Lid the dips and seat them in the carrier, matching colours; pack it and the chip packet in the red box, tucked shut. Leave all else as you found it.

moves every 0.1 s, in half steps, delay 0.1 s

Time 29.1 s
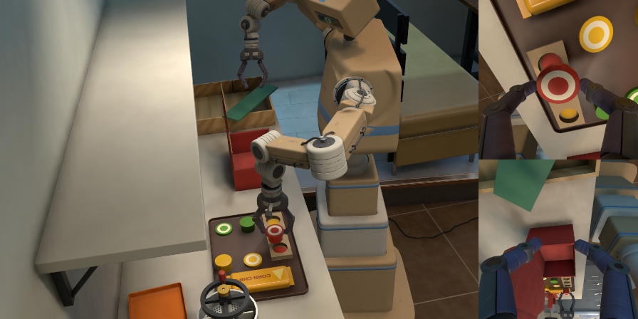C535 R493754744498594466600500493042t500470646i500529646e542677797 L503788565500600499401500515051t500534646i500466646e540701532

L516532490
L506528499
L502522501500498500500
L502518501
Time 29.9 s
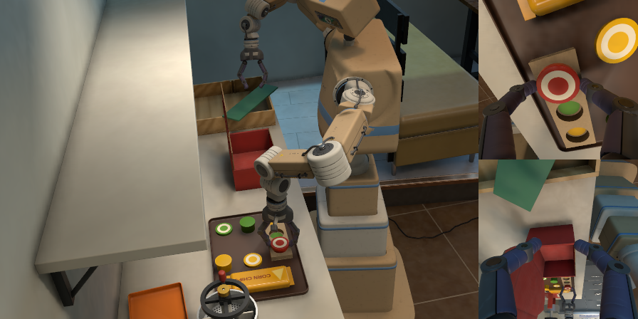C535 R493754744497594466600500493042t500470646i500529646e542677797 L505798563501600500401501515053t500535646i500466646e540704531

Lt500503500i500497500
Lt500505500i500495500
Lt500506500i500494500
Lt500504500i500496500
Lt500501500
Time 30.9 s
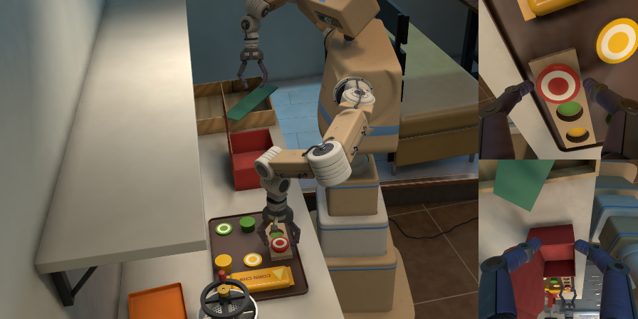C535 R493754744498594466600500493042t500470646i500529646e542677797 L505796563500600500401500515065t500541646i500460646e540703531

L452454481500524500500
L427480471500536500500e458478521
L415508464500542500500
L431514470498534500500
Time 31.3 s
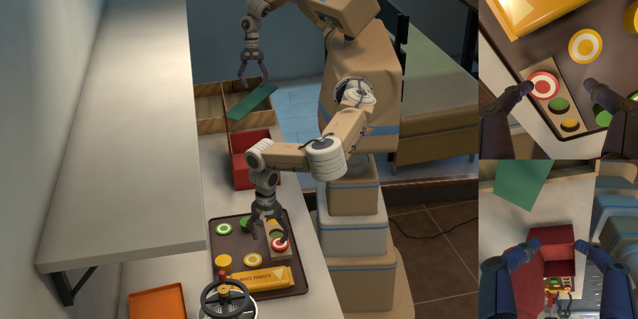C535 R493754744497594466600500493042t500470646i500529646e542677797 L492790558501600500406501535066t500542646i500460646e533699535

L458510482498522500500
L482502492499510502500
hold
hold
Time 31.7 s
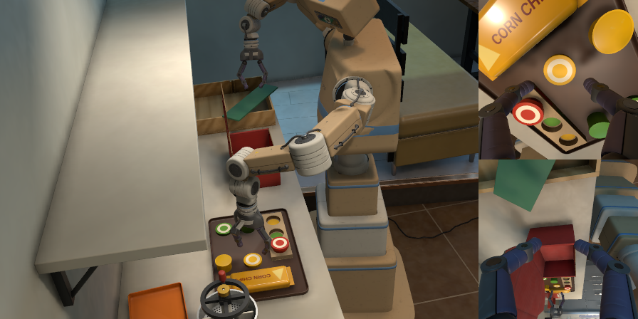C535 R493754744497594466600500493042t500470646i500529646e542677797 L484792554501600500412501548066t500542646i500460646e529699537

L502498501
hold
hold
L500512502
L500528500
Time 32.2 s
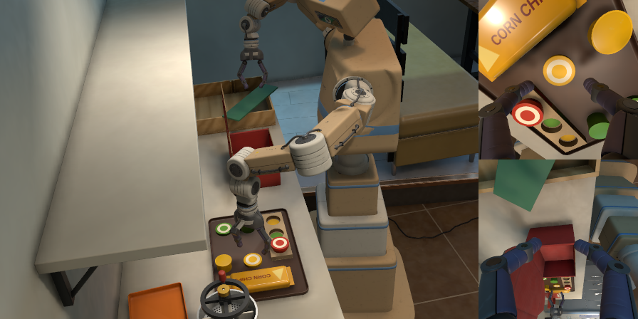C535 R493754744498594466600500493042t500470646i500529646e542677797 L484793555501600500412501548066t500542646i500460646e529700537

L500540500
L500546500t500499500i500501500
L502534500t500496500i500506500
L504520501t500495500i500505500
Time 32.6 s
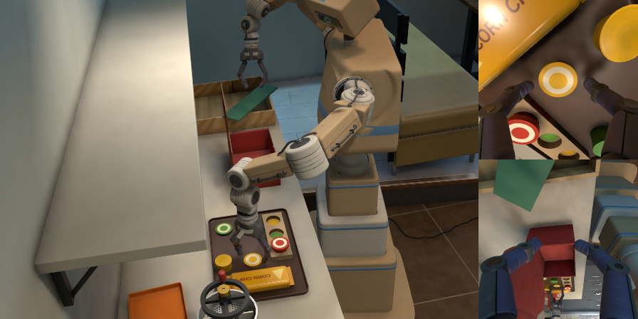C535 R493754744498594466600500493042t500470646i500529646e542677797 L483803554501600500412501548063t500541646i500461646e526704539

L502508501t500495500i500505500
L502502501t500495500i500504500
Lt500499500i500503500
Lt500497500i500506500
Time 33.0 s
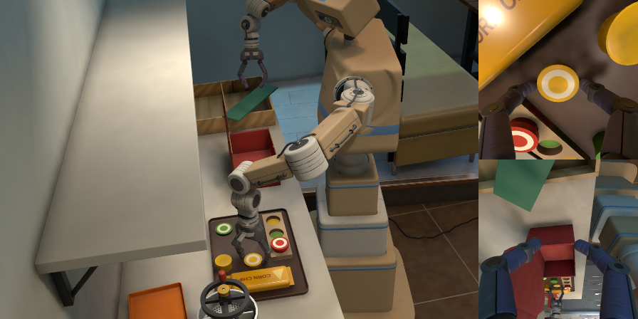C535 R493754744498594466600500493042t500470646i500529646e542677797 L484804554501600499412501548054t500535646i500465646e526704539

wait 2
L500492500t500497499i500506499
L500482500
L502460501
L502440501500496500500
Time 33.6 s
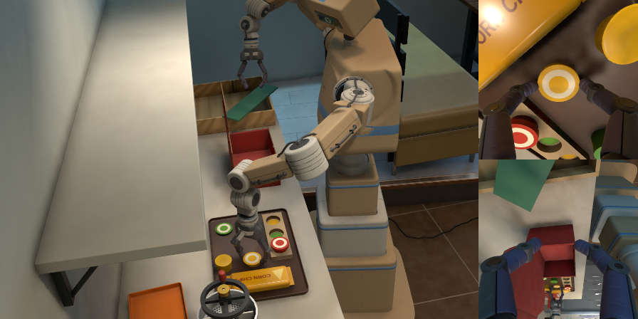C535 R492754744498594466600500493042t500470646i500529646e542677797 L483800554500600500412501548053t500536646i500466646e527703538

L489440499500476500500
L476452494500454500500
L469472493500442500500
L471492493500444500500
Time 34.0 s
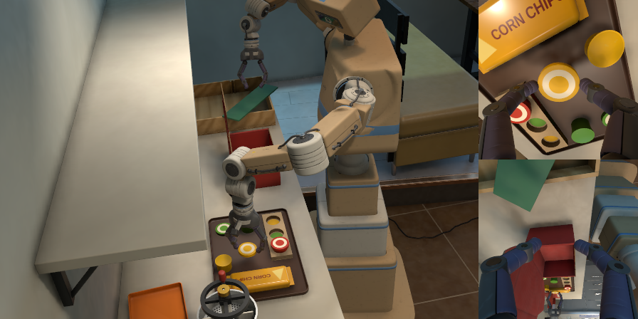C535 R493754744498594466600500493042t500470646i500529646e542677797 L479791553500600500402500520053t500536646i500466646e526700539

L478498495500458500500e476500520
L489498497500474500500e483496515
L496498499500488500500
hold
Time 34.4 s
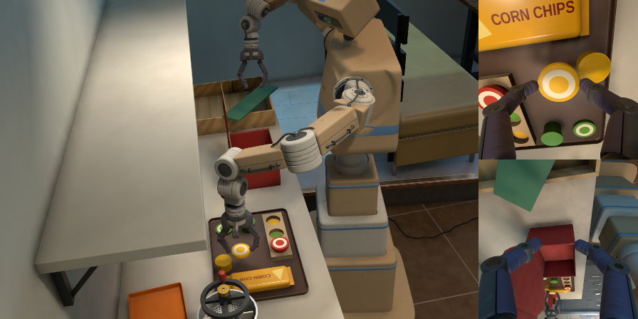C535 R493754744497594466600500493042t500470646i500529646e542677797 L475791552501600500400501498053t500536646i500466646e523700541

hold
hold
L487498497
L470500495
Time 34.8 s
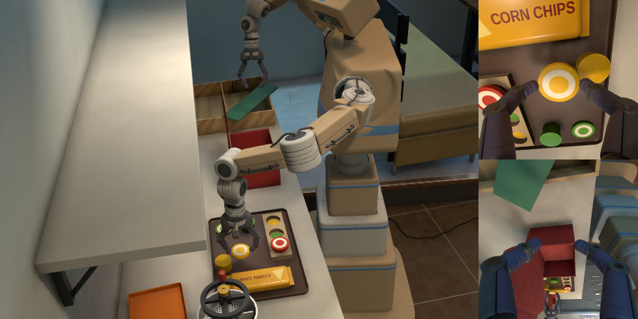C535 R493754744497594466600500493042t500470646i500529646e542677797 L474791552501600500400501498053t500536646i500466646e522700542

L453502493
L444504491
L455508493
L474512496499500502500
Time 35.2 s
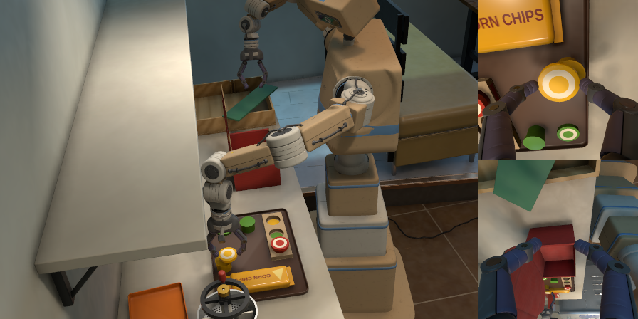C535 R492754744498594466600500493042t500470646i500529646e542677797 L463793550501600501400501498053t500536646i500466646e513702551

L491514498
L500514498
L502512500
L502510501t500497500i500503500
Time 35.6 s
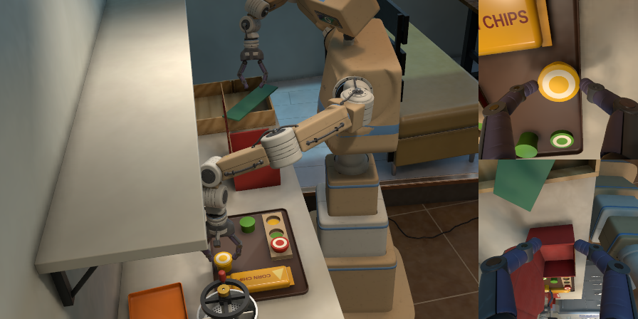C535 R493754744497594466600500493042t500470646i500529646e542677797 L462796550500600500400500498053t500536646i500466646e511704553

Lt500499500i500501500
Lt500501500i500499500
Lt500503500i500497500
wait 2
Li500498500
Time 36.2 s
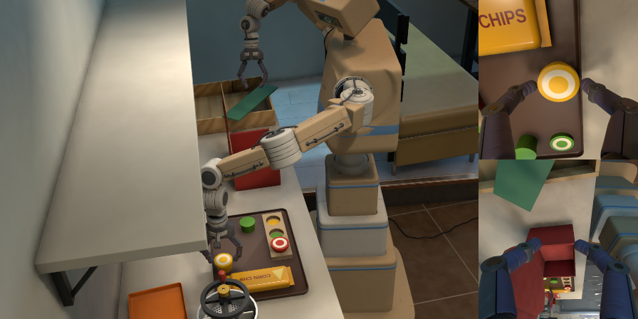C535 R493754744498594466600500493042t500470646i500529646e542677797 L462797550500600500400500498059t500538646i500463646e511704553

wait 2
L502490501
L502484501
L502482501
L504482501
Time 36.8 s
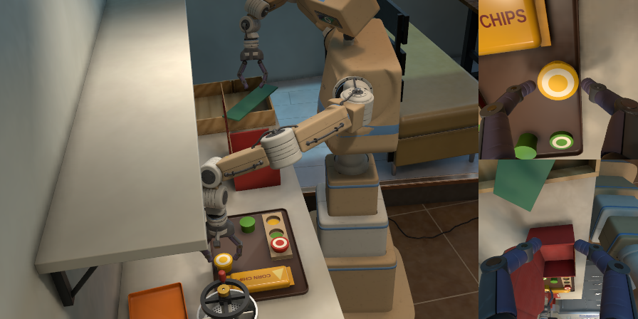C535 R493754744498594466600500493042t500470646i500529646e542677797 L461796550500600500400500498059t500538646i500462646e511703553

hold
hold
hold
L502496500t500489500i500511500
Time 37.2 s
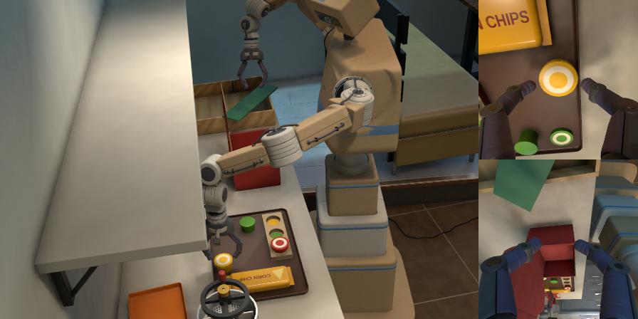C535 R493754744498594466600500493042t500470646i500529646e542677797 L462794550500600500400500498060t500538646i500462646e512703552

Lt500497500i500505500
Lt500497500
Lt500495500i500505500
Lt500495500
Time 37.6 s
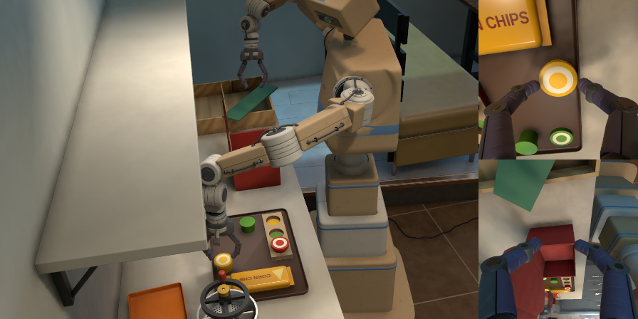C535 R493754744498594466600500493042t500470646i500529646e542677797 L461794550500600500400500498049t500533646i500468646e512702552

Lt500495500
Li500504499
Lt500494499i500509498
L504500501t500498500i500502500
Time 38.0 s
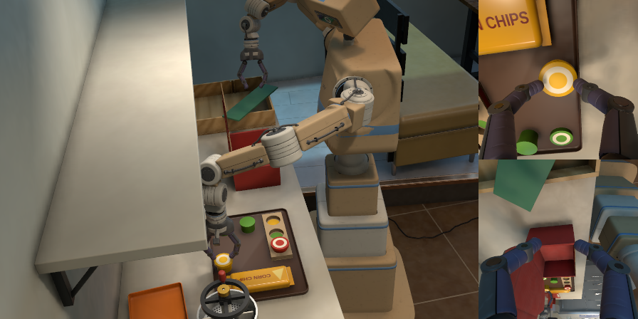C535 R493754744498594466600500493042t500470646i500529646e542677797 L461794550500600500400500498034t500526646i500475646e512702553

L504504501t500501500i500498501
L502508501
L502510501
L502512501
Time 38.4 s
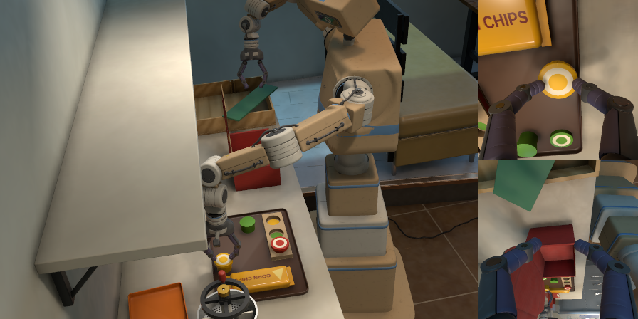C535 R493754744497594466600500493042t500470646i500529646e542677797 L461795550500600500400500498035t500527646i500475646e511703553

L502516501
L502516501t500501501i500498502
Lt500499500i500502501
Lt500495499i500507499
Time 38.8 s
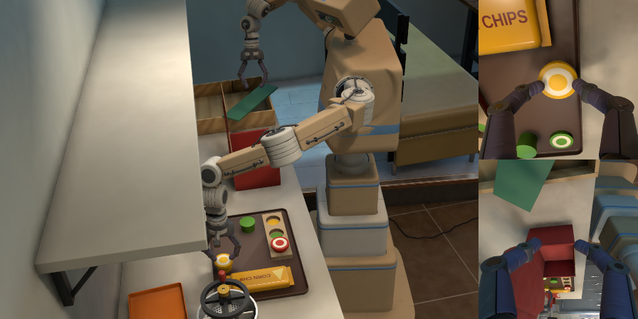C535 R493754745497594465600500493042t500470646i500529646e542677797 L461796550500600500400500498035t500526645i500474645e511704554

Lt500492498i500512498
hold
L504510501
L506502500t500494499i500507500
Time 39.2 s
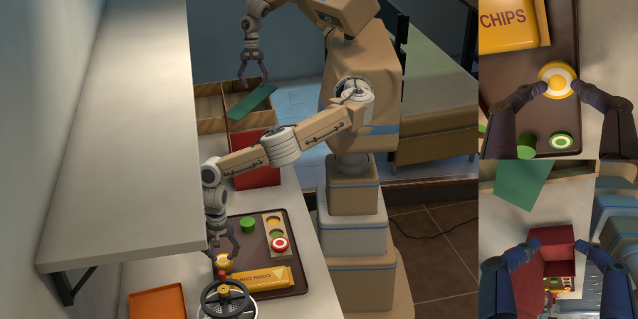C535 R493754745498594465600500493042t500470646i500529646e542677797 L461796550500600500400500498026t500524645i500481643e511704554

L506496500t500497500i500501501
L506488499t500500501i500496502
L506486500t500503501i500494502
Lt500510501i500487502
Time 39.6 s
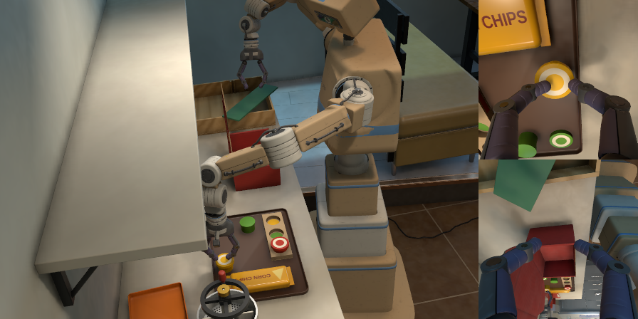C535 R493754744497594466600500493042t500470646i500529646e542677797 L461795550500600500400500498025t500522645i500481645e512703553

Lt500517501i500481502
Lt500517500i500481501
Lt500511500
hold
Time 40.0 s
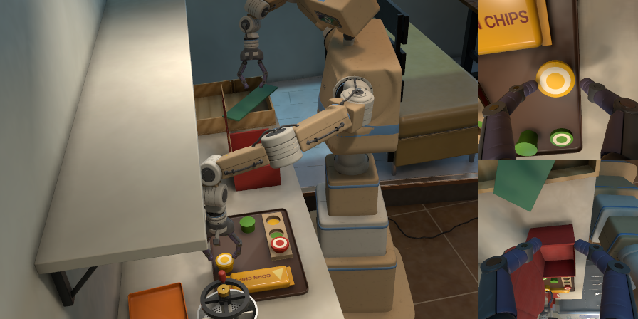C535 R493754744497594466600500493042t500470646i500529646e542677797 L462795550500600500400500498063t500540646i500461647e512703552

Li500497500
hold
L502500500
L502508500
L502512501
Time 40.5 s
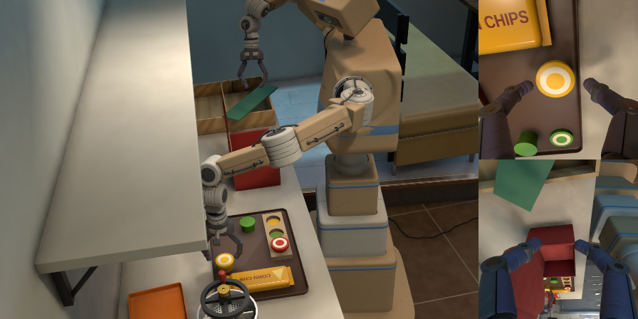C535 R493754744498594466600500493042t500470646i500529646e542677797 L461795550500600500400500498066t500542646i500459647e511704553

L504514501
L504510501t500490500i500510500
L502506501t500496500i500505500
L502502501t500496500
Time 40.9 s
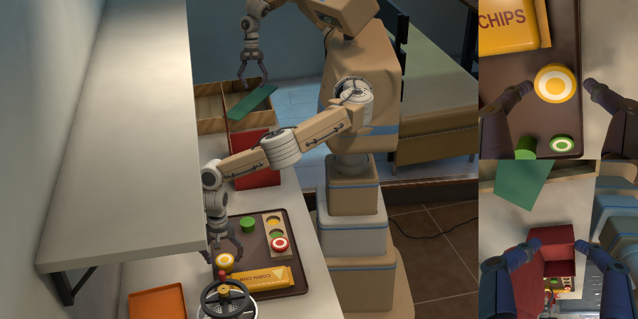C535 R493754744498594466600500493042t500470646i500529646e542677797 L462798550500600500400500498058t500537646i500463647e511705553

Lt500499500
Lt500496499i500506499
Lt500492499i500511498
Lt500491499i500514498
L502490501i500513498
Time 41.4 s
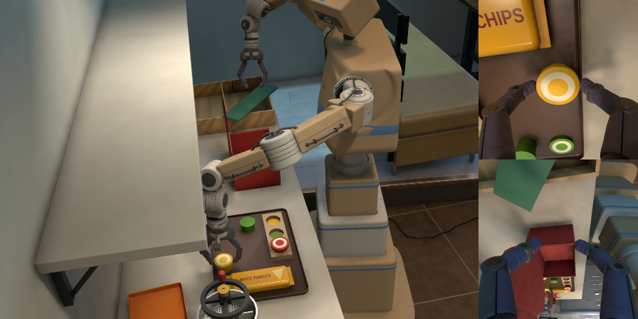C535 R493754744498594466600500493042t500470646i500529646e542677797 L461799550500600500400500498052t500534646i500465646e511705553

L504478501t500490499i500514498
L505458503t500490498
L506436507
L521434526500496498500
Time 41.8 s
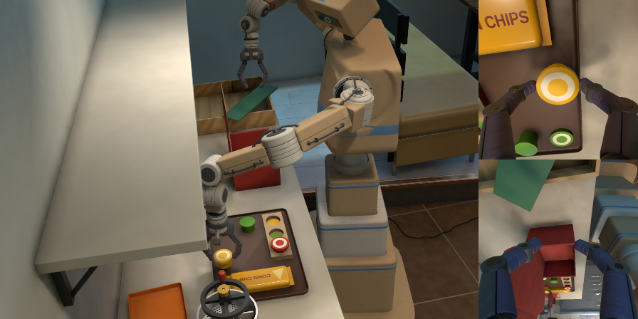C535 R493754744498594466600500493042t500470646i500529646e542677797 L462791550500600500400500498052t500534646i500465647e513701551

L548454558500492498500e526472473
L566478584500490500500e530476472
L576492599502490500500e520486483
L581500601501488498500e508500492
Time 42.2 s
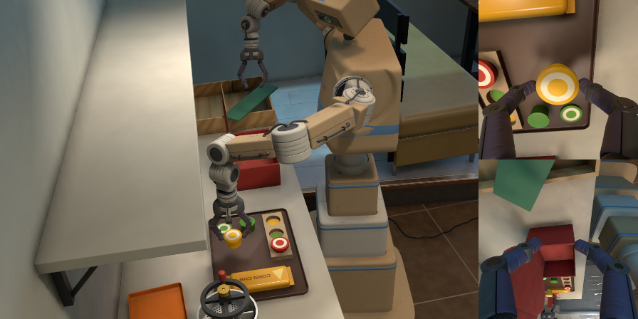C535 R493754744498594466600500493042t500470646i500529646e542677797 L474785566500600499400500492052t500534646i500465647e519696545

L581502603501488498500e498500500
L578504598503488497500e487488514
L573502593503490497500e477488524
L560500576501492498500e474494527
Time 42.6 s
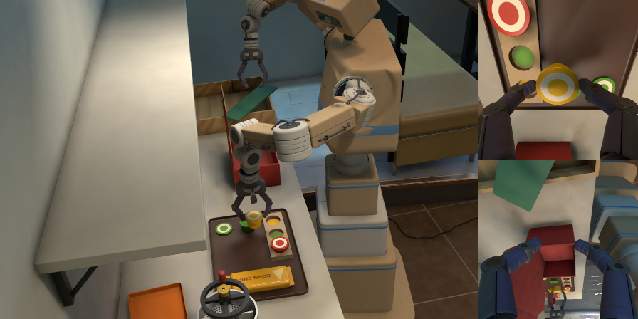C535 R493754744498594466600500493042t500470646i500529646e542677797 L490786587500600499401500483052t500534646i500465647e517694547

L544500551501494498500e479498524
L523500527
L511500512
hold
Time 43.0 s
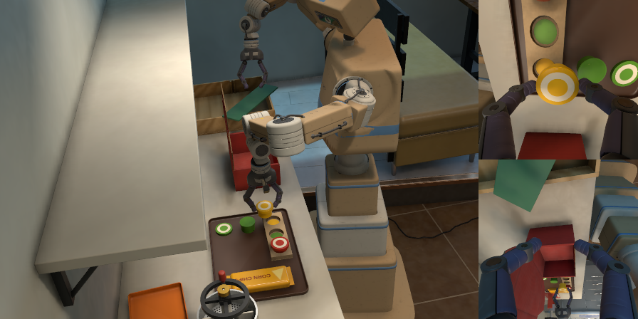C535 R493754744498594465600500493042t500470646i500529646e542677797 L495786594500600500402500481052t500534646i500465647e514694551

hold
hold
L513500501
L523504502
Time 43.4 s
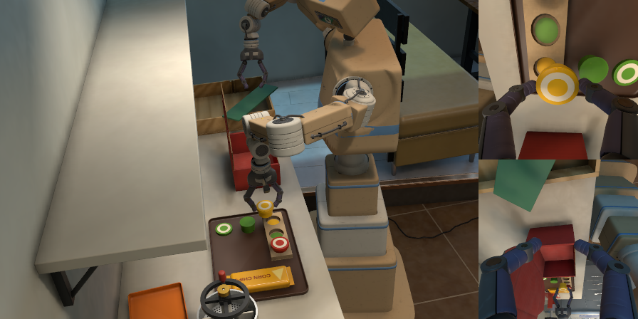C535 R493754744498594465600500493042t500470646i500529646e542677797 L496786595501600500402501481052t500534646i500465647e514694550

L529516501
L527528501
L517532502
L508530500
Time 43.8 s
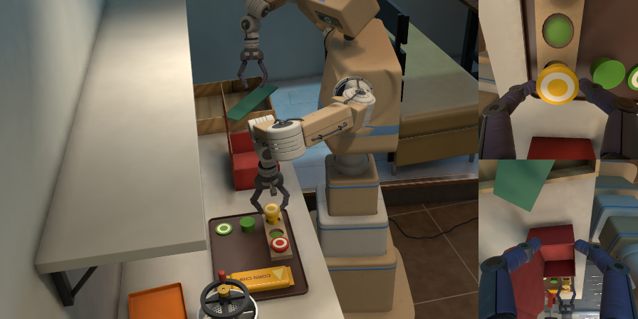C535 R493754744497594465600500493042t500470646i500529646e542677797 L501791595501600500402501481052t500534646i500465647e514696550

L504524499
L502518500
L502514500
L502512500t500493499i500511498
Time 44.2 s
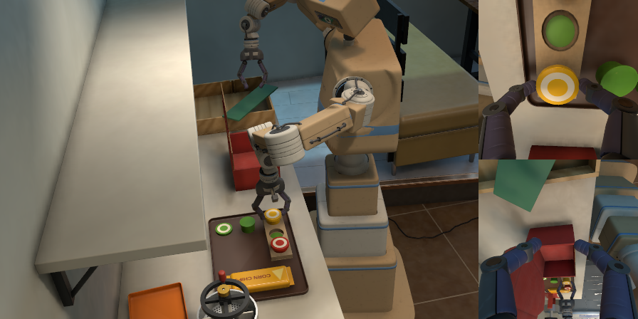C535 R493754744498594466600500493042t500470646i500529646e542677797 L501797595501600500402501481052t500534646i500465647e513701551

L502506500t500498500i500504500
Lt500501500i500499500
Lt500503500i500497500
Lt500505500i500495500
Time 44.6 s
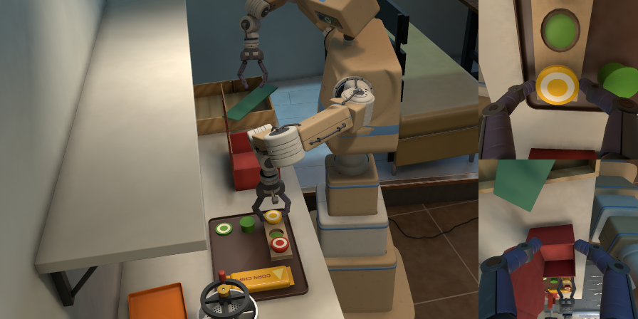C535 R493754744497594465600500493042t500470646i500529646e542677797 L501798595501600500402501481056t500535646i500463647e513702551

Lt500507500i500495500
Lt500504500i500497500
L502498500
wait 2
L502484501
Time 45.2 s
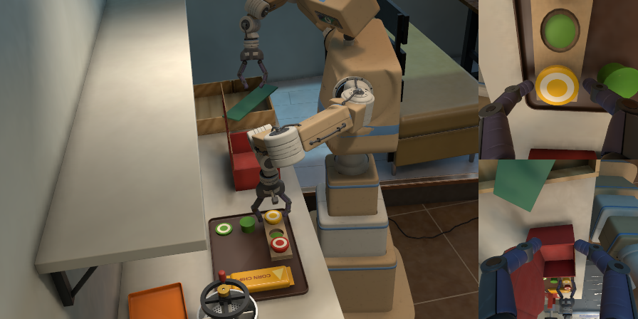C535 R493754744498594465600500493042t500470646i500529646e542677797 L501798595501600500402501481065t500541646i500459647e513702551

L500468502500498500500t500501500
L486452501500488500500
L465444499500476500500
L433468496500458500500
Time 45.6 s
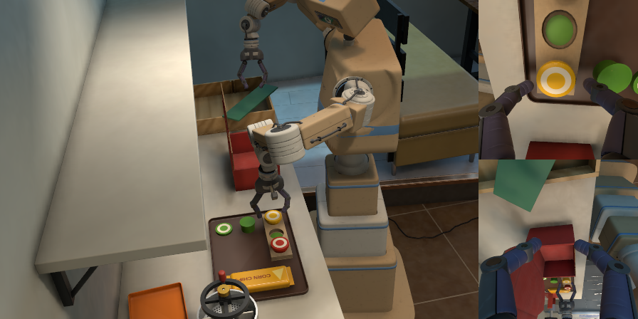C535 R493754744498594465600500493042t500470646i500529646e542677797 L499791595501600500403501475066t500542646i500459647e514696550

L410496494500444500500e475494533
L397510491500436500500
L397510491499436502500
L403512491499438502500
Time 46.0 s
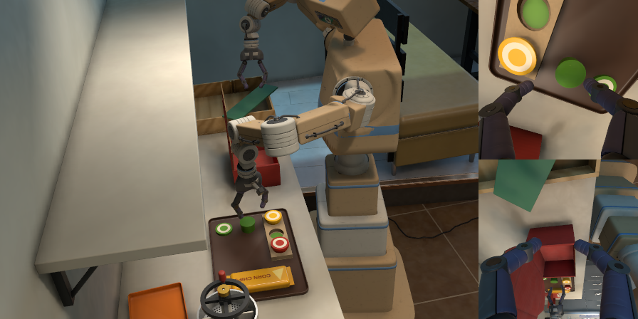C535 R492754744498594466600500493042t500470646i500529646e542677797 L479790594501600501422501437066t500542646i500459647e508697558

L416510492500446502500
L437506495500460502500
L460504496499474502500
L481500497
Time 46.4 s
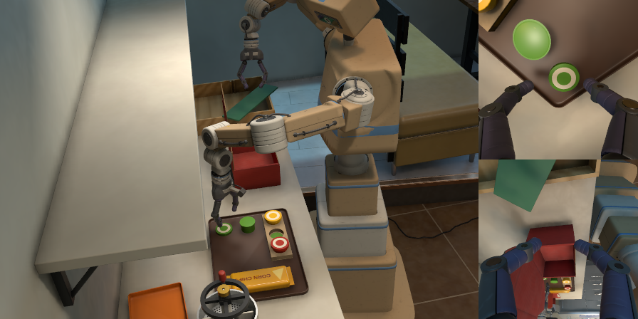C535 R492754744497594466600500493042t500470646i500529646e542677797 L462792593501600501449502414066t500542646i500459647e503700566

L498498499499496502500
hold
hold
L500514500
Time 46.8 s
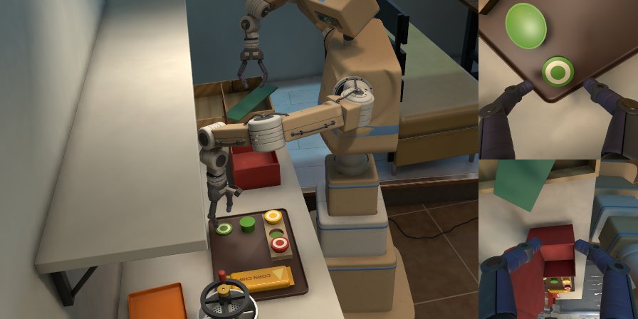C535 R493754744497594465600500493042t500470646i500529646e542677797 L461792592500600500452500412066t500542646i500459647e503700567

L498530500
L500542500
L502544500t500499500i500501500
L502534500t500496500i500506500
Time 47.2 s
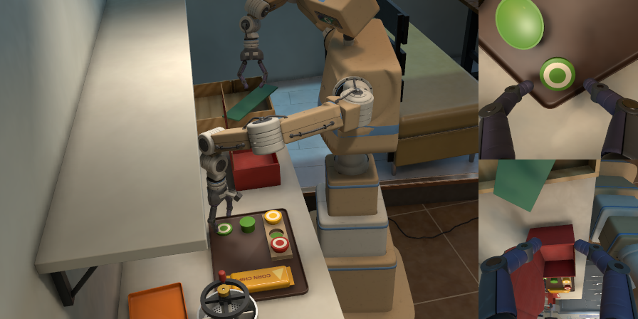C535 R493754744498594465600500493042t500470646i500529646e542677797 L460800592501600500452500412066t500542646i500459647e502705569

L502522500t500495500i500505500
L504508499t500495500i500505500
L504502499t500495500i500505500
Lt500498500i500504500
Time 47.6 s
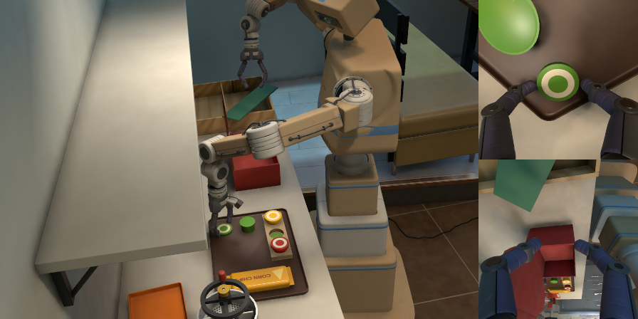C535 R493754744497594465600500493042t500470646i500529646e542677797 L460804593501600500452500412057t500537646i500464647e501707569

Lt500497499i500506499
Li500507499
hold
Lt500497500
L501494498i500505500
L501484498
L502466500
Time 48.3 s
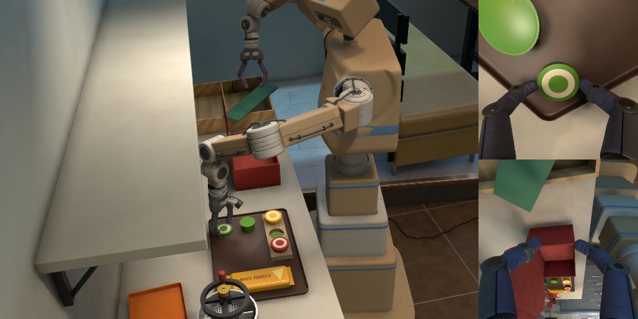C535 R493754744498594465600500493042t500470646i500529646e542677797 L460804592501600500452500412053t500535646i500466646e501707569

L506450500500502500500
L519440501500512500500e507462486
L537442501500522500500e515458476
L554464503500534500500
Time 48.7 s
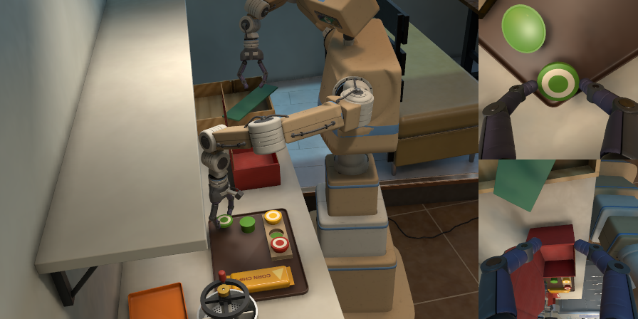C535 R493754744498594465600500493042t500470646i500529646e542677797 L464791593500600500445500417053t500535646i500466647e504699564

L565490502500542498500
L554500503500536498500
L533500502502522500500
L517500502502510500500
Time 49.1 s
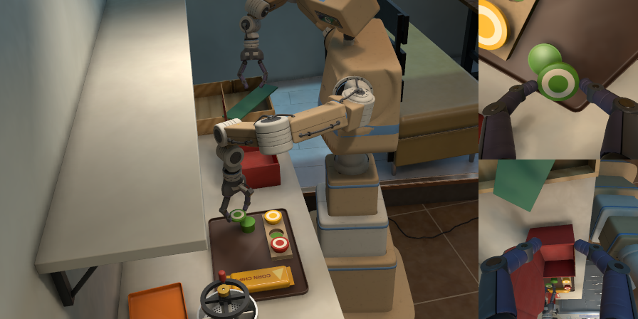C535 R493754744498594465600500493042t500470646i500529646e542677797 L474791593500600500426500433053t500535646i500466647e508697558

hold
L502498500500500498500
hold
hold
